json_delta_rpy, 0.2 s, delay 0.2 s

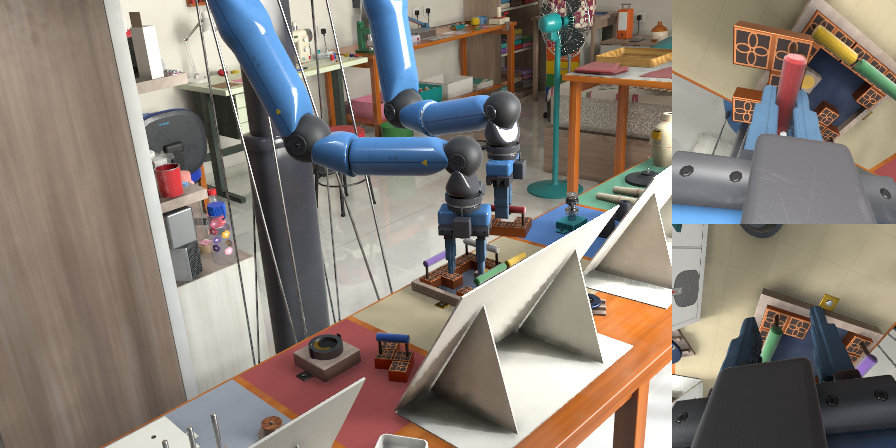R 504 -25 896, 0 1 -100, -86 -52 -1, 46. L 445 174 935, 0 1 -100, 39 -92 0, 15. Base. Camera 1310 -998 1501, -72 59 -37, 66 75 -10

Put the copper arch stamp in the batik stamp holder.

{"right": {"position": {"x": 1.8, "y": -48.4, "z": 0.0}, "rotation": {"roll": 0.1, "pitch": -0.2, "yaw": 19.1}, "grip": 0.60}, "left": {"position": {"x": -4.7, "y": -27.3, "z": -5.5}, "rotation": {"roll": -0.2, "pitch": 0.0, "yaw": -7.2}, "grip": 0.00}}
